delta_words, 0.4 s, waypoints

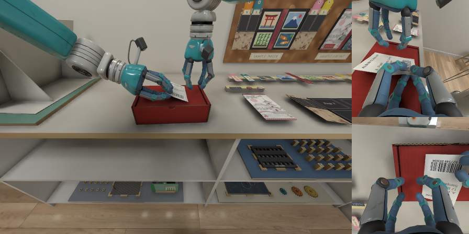R 66 154 379, 0 100 0, -73 0 68, 37, tips 0 -26 123, 26 0 124, 0 25 124, -25 0 124. L -25 158 322, 91 42 1, 36 -76 -53, 6, tips 0 9 124, 19 0 124, 0 -10 124, -8 0 124. Base. Head 0 38. Camera 1056, 0 62 79, 100 0 0

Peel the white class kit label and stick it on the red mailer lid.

R right 1 down 22 near 1 tipaway 0 open 1t500500500i500500500m500500500r500500500 L left 4 close 6t500490495i487500494m500514493r515500492 B500500500
